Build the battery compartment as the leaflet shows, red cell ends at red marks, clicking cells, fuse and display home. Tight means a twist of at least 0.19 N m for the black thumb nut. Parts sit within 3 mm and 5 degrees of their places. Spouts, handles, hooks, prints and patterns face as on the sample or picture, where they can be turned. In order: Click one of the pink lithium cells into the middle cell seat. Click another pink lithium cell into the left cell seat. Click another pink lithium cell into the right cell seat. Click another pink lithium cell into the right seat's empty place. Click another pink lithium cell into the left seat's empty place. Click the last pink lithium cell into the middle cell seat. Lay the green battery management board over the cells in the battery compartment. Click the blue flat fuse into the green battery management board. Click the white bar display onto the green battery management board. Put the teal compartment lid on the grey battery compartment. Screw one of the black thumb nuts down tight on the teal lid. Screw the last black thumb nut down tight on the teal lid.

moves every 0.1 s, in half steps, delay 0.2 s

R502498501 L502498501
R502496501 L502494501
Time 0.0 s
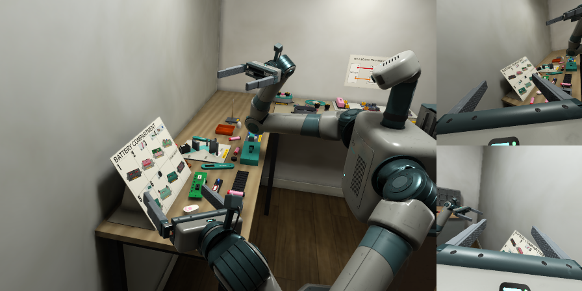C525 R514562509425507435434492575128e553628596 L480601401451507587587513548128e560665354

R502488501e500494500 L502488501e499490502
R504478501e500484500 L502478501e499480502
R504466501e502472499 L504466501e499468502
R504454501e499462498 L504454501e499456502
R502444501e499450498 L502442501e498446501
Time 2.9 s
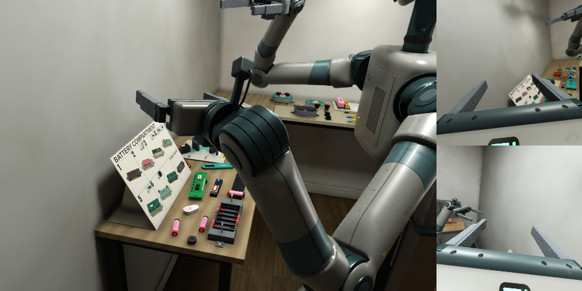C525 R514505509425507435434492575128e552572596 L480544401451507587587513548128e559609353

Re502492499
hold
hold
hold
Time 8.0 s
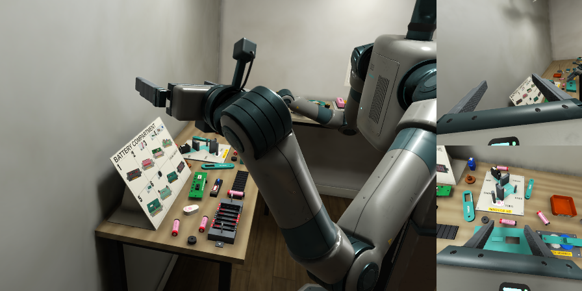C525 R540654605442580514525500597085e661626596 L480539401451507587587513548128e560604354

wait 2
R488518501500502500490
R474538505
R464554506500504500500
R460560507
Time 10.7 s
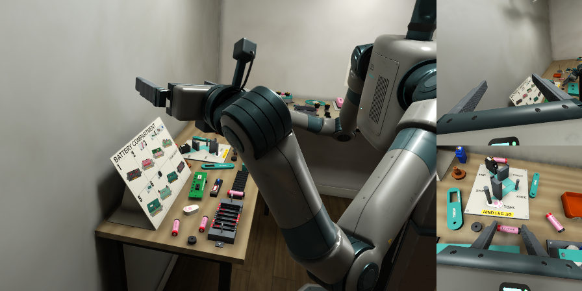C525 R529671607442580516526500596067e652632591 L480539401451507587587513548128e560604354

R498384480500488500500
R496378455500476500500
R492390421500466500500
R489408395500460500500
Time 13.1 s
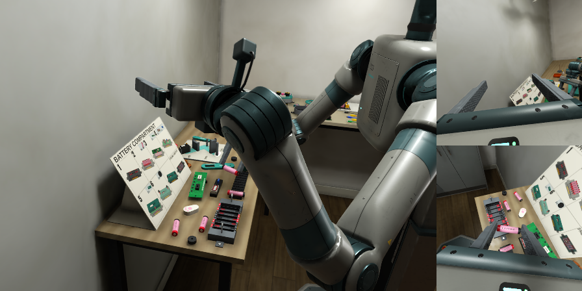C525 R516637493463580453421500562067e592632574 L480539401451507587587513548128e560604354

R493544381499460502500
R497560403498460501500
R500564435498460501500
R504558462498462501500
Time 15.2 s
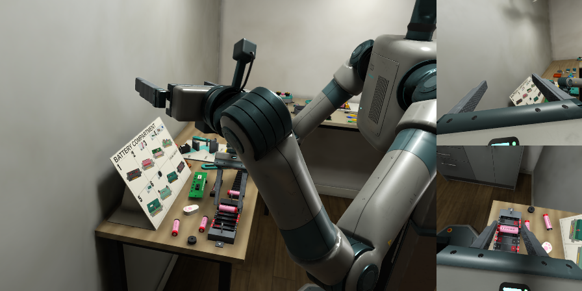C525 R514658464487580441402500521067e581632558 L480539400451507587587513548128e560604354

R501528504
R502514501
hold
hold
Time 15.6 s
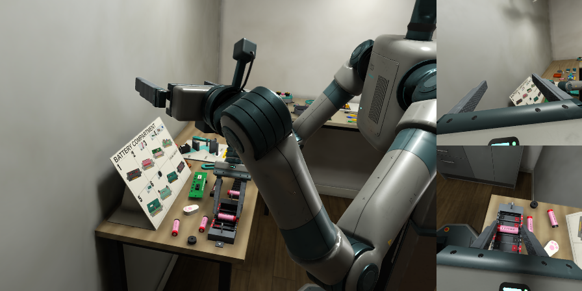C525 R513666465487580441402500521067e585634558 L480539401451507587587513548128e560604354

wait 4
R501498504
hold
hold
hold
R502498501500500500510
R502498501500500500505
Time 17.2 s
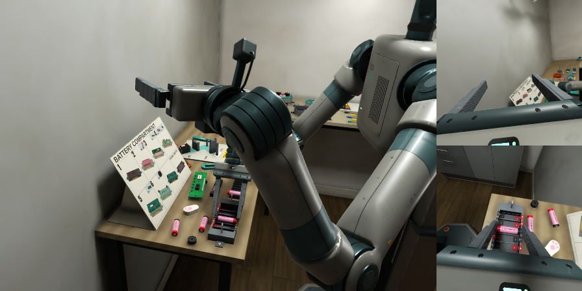C525 R514666465487580441402500521072e585634559 L480539401451507587587513548128e560604354

R503496503527500494460
R501500504537500492460
R501502504543500490460
R502502506545500491500
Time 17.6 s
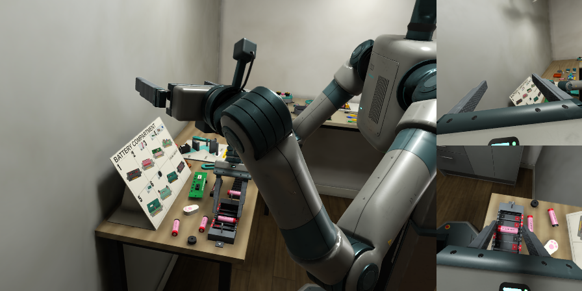C525 R514665465488583446402500521070e582633557 L480539401451507587587513548128e560604354

R504500505545500491500e427456448
R504500507545500491500e422446453
R504500507545500491500e417436457
R502498508545502491500e418430455
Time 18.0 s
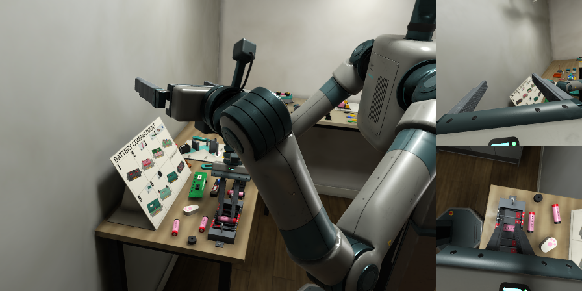C525 R514666466493594468402500521030e571627550 L480539400451507587587513548128e560604354

R502498508543502490500e424430453
R502504506531500493500e445446466
R502514506
R503520503e483480499
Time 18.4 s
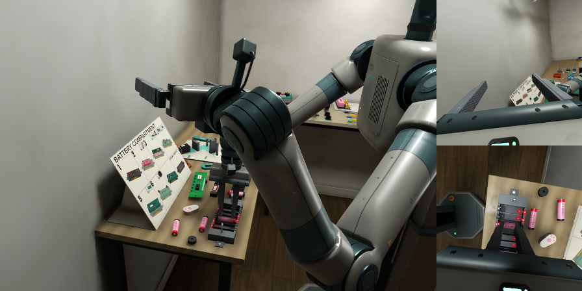C525 R514666466498600492402500522030e558617543 L480539401451507587587513548128e560604354

R503522503e489486505
R501522504e490486507
R501524504e491490507
R501522504e495494504
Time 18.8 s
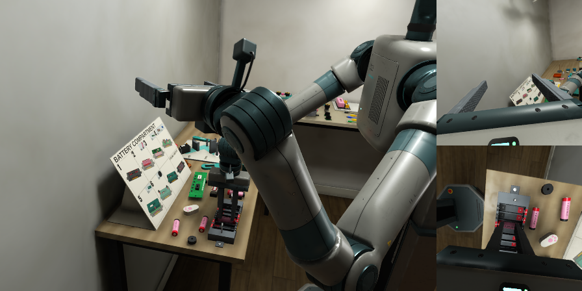C525 R514669467500600500402500521030e554612541 L480539401451507587587513548128e560604354

hold
hold
hold
R503488503
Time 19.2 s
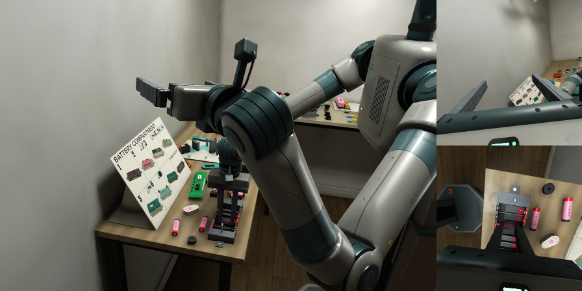C525 R514670467500600500402500521030e552610542 L480539401451507587587513548128e560604354

R503464503
R503438503e472460510
R504420505496500501500e466450520
R511418532488500503500
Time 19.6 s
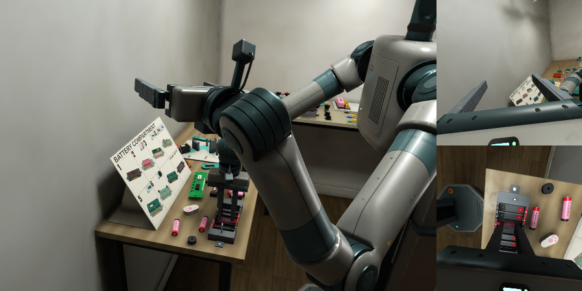C525 R514668467500600500402500521030e552610543 L479539400451507587587513548128e559604354

R519424561478500504540
R526440590469500507540
R531456608464500506540
R533472615464500506519
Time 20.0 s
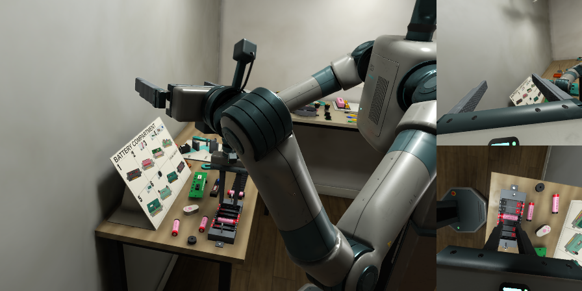C525 R515655472498600493402499521051e549604551 L480539400451507587587513548128e560604354

R533480617464500506500
R534490619465500508500
R533498617465500508500
R532506612463500508500
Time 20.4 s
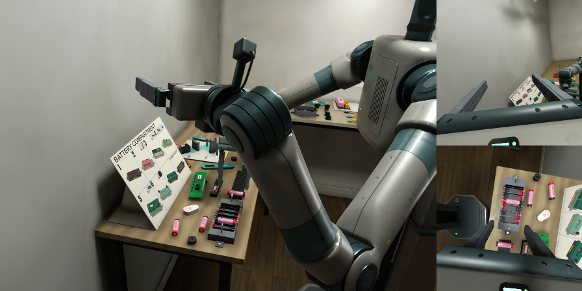C525 R520651490494596473402500521086e561605578 L480539401451507587587513547128e560604354

R526514601463500508500
R521522575463500508500
R512524551467500507500
R508518527476500505500
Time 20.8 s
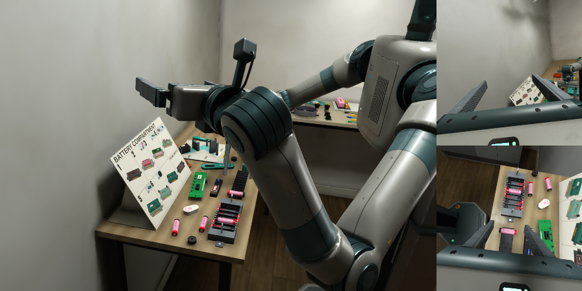C525 R525652508489588454402500521086e582605602 L480539401451507587587513547128e560604354

R504510513487500504500
hold
hold
hold
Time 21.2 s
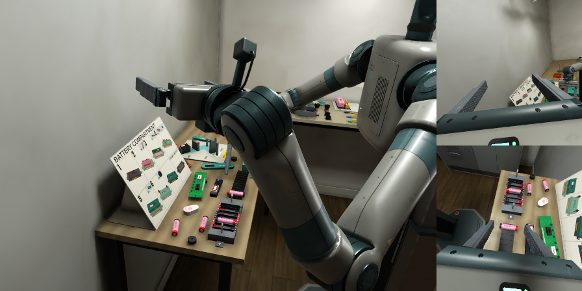C525 R526655513487581443402500521086e595605611 L480539401451507587587513548128e560604354

hold
R498530494500500500494
R496558487500502500500
R495572476
R494566471
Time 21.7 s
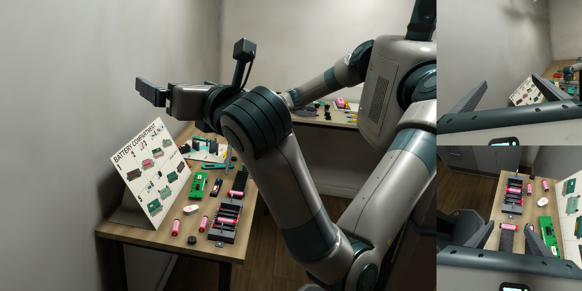C525 R526656513487581442402499522080e596605611 L480539401451507587587513547128e560604354

R496550472
R498534478
hold
R501508496
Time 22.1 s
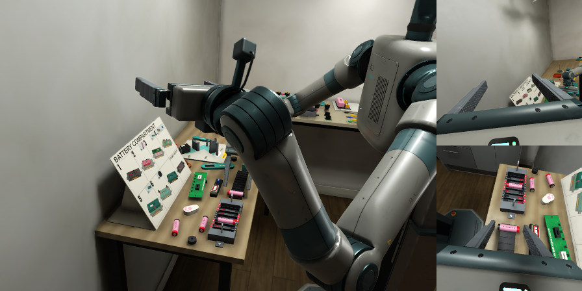C525 R525667508487581442403500522080e596611606 L480539401451507587587513548128e560604354

hold
hold
hold
hold
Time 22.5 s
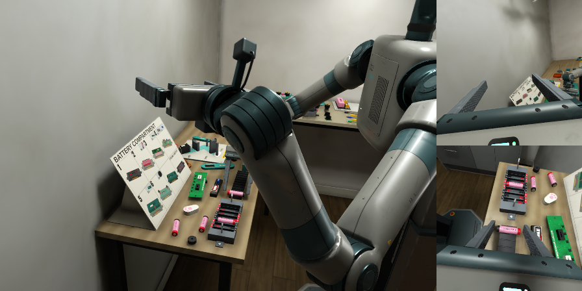C525 R524669507486581442403500522080e596612604 L480539401451507587587513548128e560604354

hold
R502498501500500500460
R502498501500500500460
R502498501500500500460
R502498499500500500490
R502498499500500500490
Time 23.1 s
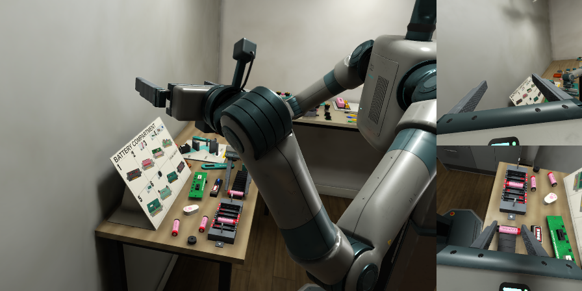C525 R524670507487581443403500522067e596613604 L480539401451507587587513548128e560604354

R502498499500500500490
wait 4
R502456501
R501416498
R497386482
R493382460
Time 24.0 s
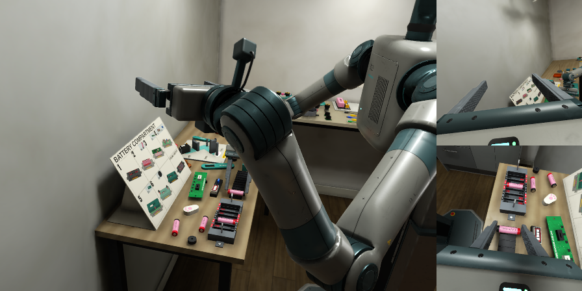C525 R524667507486581443403500522067e595612604 L480539401451507587587513548128e560604354

R487396431
R480412408
R475432391
R472446381
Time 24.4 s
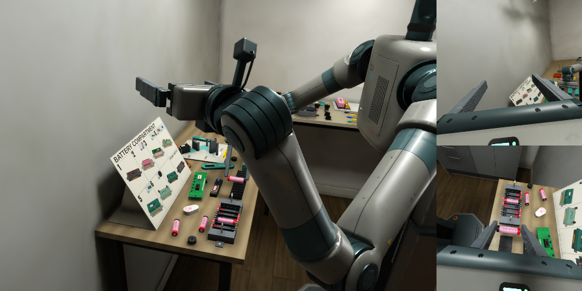C525 R523649500487581443403500522067e588608604 L480539401451507587587513548128e560604354

R471462375
R472476373
R470494371
R473510375
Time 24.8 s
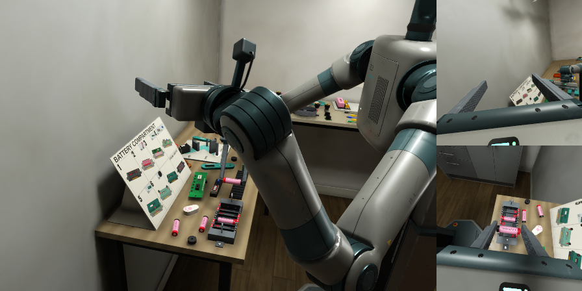C525 R518641480487581443402500522067e573610589 L480539401451507587587513548128e560604354

R474528387
R479544404
R486552435
R493550462
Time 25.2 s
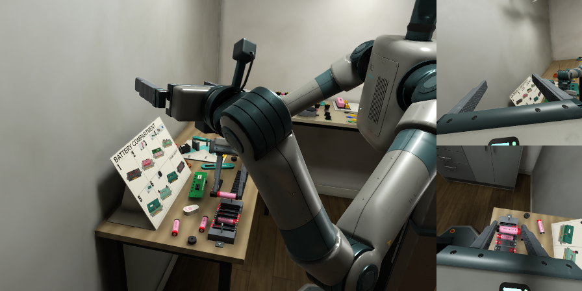C525 R513643460487581443402500522067e563612571 L480539400451507587587513548128e560604354

R498534484
hold
hold
R502500501
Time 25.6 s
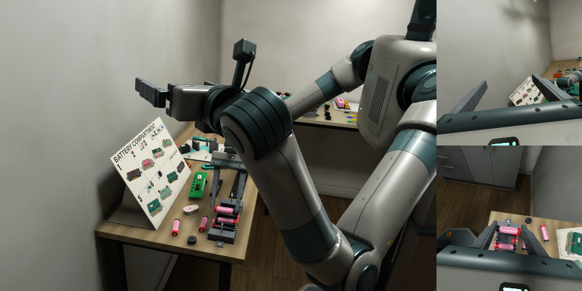C525 R511651453487581443403500522067e563616563 L480539401451507587587513548128e560604354

hold
hold
R502542501
R502580501
R502590501
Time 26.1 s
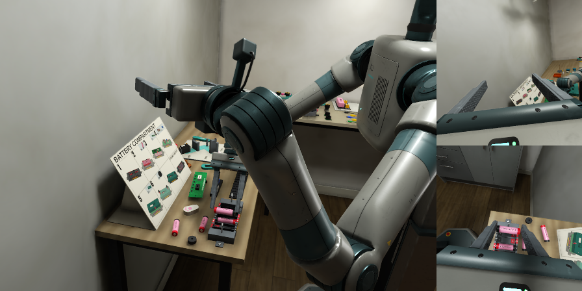C525 R511651453487581443403500522067e563616563 L480539400451507587587513548128e560604354

R502570501
R502544501
R502528501
hold
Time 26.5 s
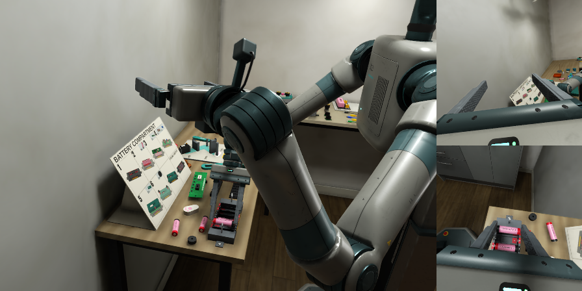C525 R511663453487581443403500522067e567620562 L480539401451507587587513548128e560604354

hold
hold
hold
R502498501500500500510
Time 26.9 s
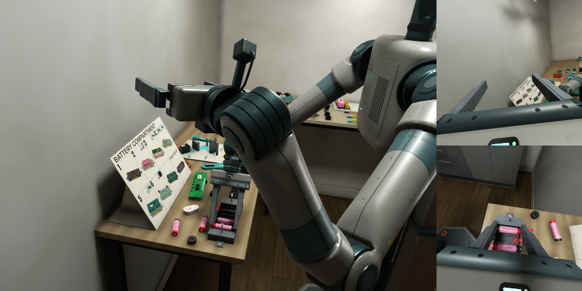C525 R511667453487581443403500522067e568621562 L480539400451507587587513548128e560604354

R502498501500500500506
hold
hold
R502496501
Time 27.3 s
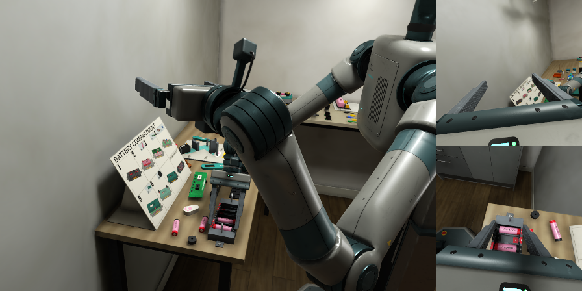C525 R511667453487581443403500522073e568621562 L480539401451507587587513548128e560604354

R502490501
R502486501502498499500
R503488503513498496500
R504494505526500495460
R504500505537500492460e451470445
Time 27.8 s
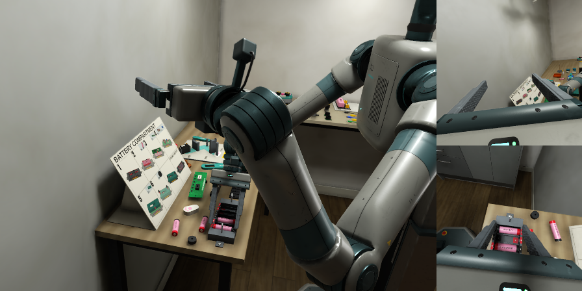C525 R511666453487581443402500522073e567621562 L480539401451507587587513548128e560604354

R504502507541500492460
R502502508543500492490
R503502510543500492500
R503502512545500489500
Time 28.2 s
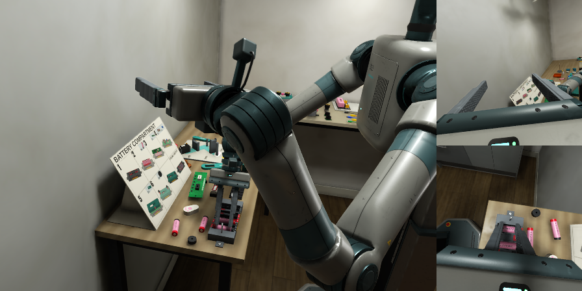C525 R511666453491590457402500522031e561617555 L480539401451507587587513548128e560604354

R503500512545500489500
R503498510545500491500
R505498509541500492500
R504504507529500494500
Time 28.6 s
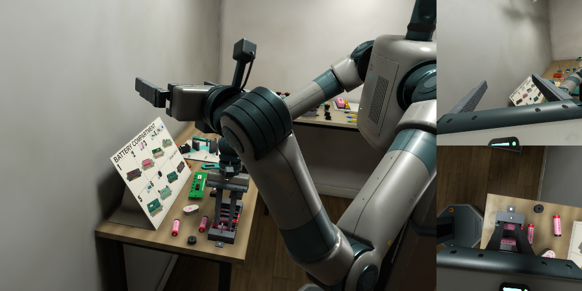C525 R511667455496598480402500522030e552610544 L480539401451507587587513548128e560604354

R504512505
R501520504
R501522504502500501500
R503524503
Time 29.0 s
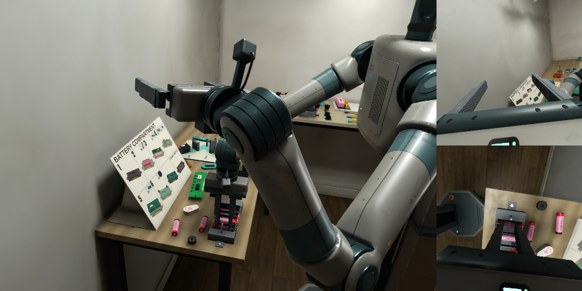C525 R512668456500600499402500522030e548605534 L480539400451507587587513548128e560604354

R503526503
R503522503
hold
hold
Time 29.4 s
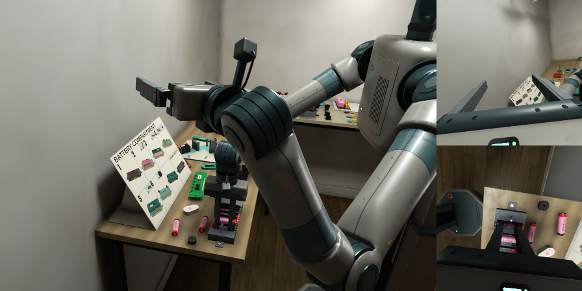C525 R511670456500600500402500522030e548606533 L480539401451507587587513548128e560604354

hold
R503494503
R503468503
R503440503e488482501
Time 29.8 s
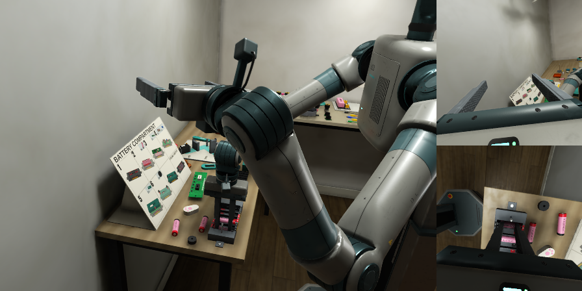C525 R511670456500600500402500522030e548606533 L480539401451507587587513547128e560604354

R504416507e485476506
R510414541497506503500e482468547
R512424580495512504506e485464594
R514442617493518506500
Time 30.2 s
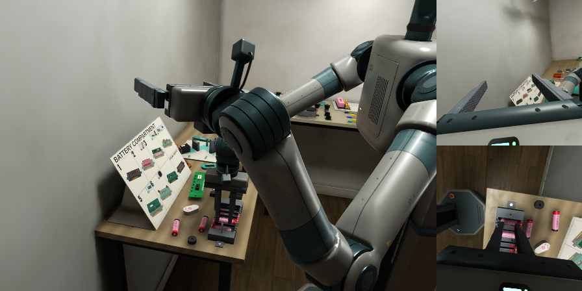C525 R512662456499600500402499522030e547604533 L480539400451507587587513547128e559604354

R518462636491518505500
R520478644491518505500
R521486648491518507500
R523492647491520507500
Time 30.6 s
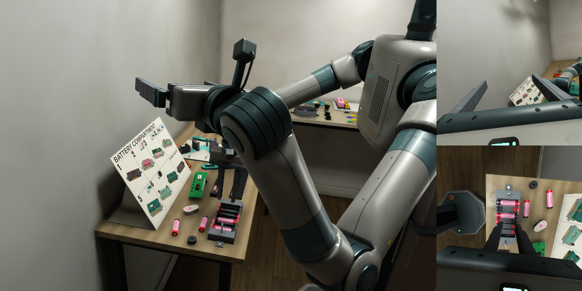C525 R514653474496600496405497531036e547600552 L480539401451507587587513547128e560604354

R521494648491520507500
R521496648491520507500
R519498648491518507500
R520498650491518507500
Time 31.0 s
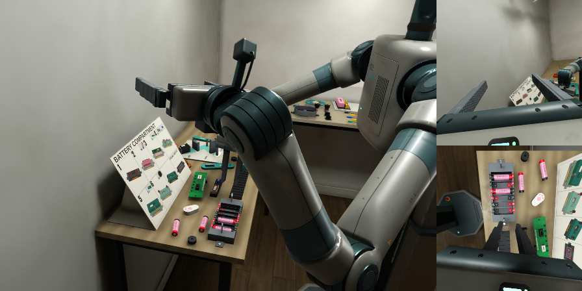C525 R517651498491599491409495541036e556600577 L480539400451507587587513548128e560604354

R522496650491518507500
R522496650491520507500
R521496648491520507500
R519496648491520507500
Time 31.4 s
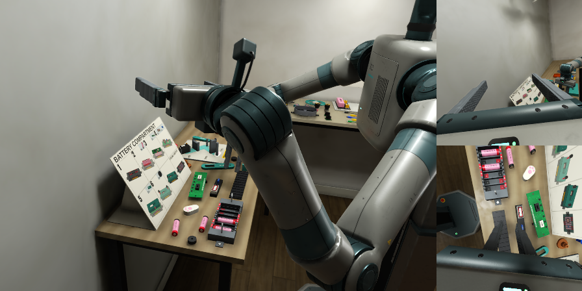C525 R520651522486598487414494551036e572598599 L480539401451507587587513547128e560604354

R517496649493520506500
R519496648493518506500
R519496648491518507500
R520494650492518509500
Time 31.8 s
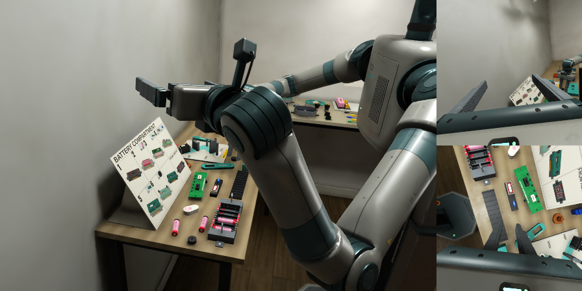C525 R523651546481597485421494560036e591591617 L480539401451507587587513547128e560604354

R520494650492520509500
R519494648492520509500
R519494648491520507500
R519494648491520507500
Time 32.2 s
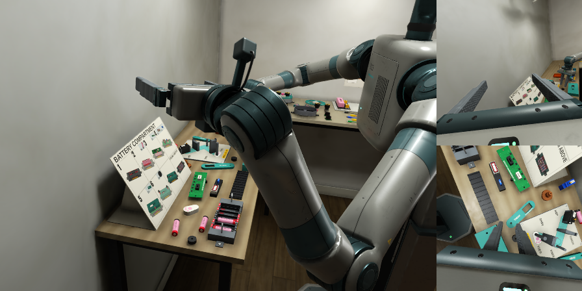C525 R526650570475595482428494569036e610579630 L480539401451507587587513547128e560604354

R519494648492520509500
R519496648492518509500
R519494648492518509500
R518494651492520509500
